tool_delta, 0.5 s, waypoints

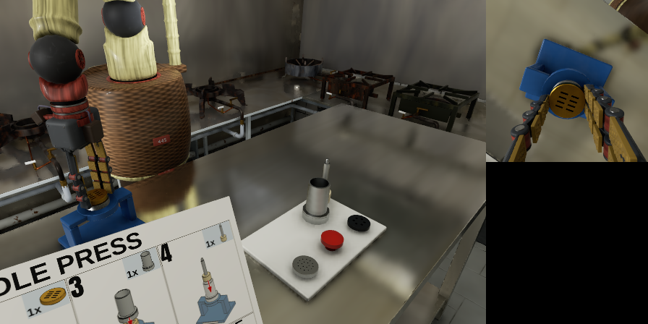R -326 390 578, 0 100 0, 24 0 97, 50. Base. Camera 518, 0 48 88, 100 1 0

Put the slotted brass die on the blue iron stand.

R500498508499500500510 B500500500
